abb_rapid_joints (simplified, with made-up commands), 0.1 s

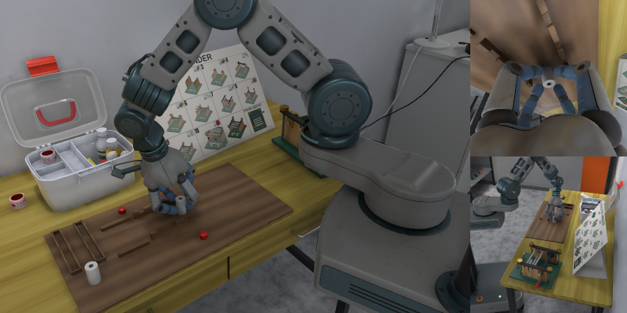R joints 12 -43 41 109 17 43 116, 530 62 45, -9 -30 -95, -7 -95 31, 36, tips 0 -27 158, 28 0 158, 0 28 157, -27 0 158. Torso joints 582. Base. Camera 32 637 624, 44 -73 -52, -86 -52 0
MoveAbsJ [11.7,-42.6,40.6,108.8,16.7,43.0,115.8], v10, fine, tool0;
g_MoveTo 36.0;
Set_thumb [0.0,-27.3,157.6];
Set_index [27.6,0.0,157.6];
Set_middle [0.0,27.8,157.0];
Set_ring [-27.3,0.0,157.7];
Set_torso [582.1];
Set_base [0.0,0.0,0.0];

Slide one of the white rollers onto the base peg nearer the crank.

MoveAbsJ [11.7,-42.5,41.5,109.0,16.4,42.0,116.2], v60, fine, tool0;
g_MoveTo 36.8;
Set_thumb [0.0,-27.2,157.6];
Set_index [27.5,0.0,157.6];
Set_middle [0.0,28.0,156.7];
Set_ring [-27.2,0.0,157.8];
Set_base [0.1,0.0,0.0];
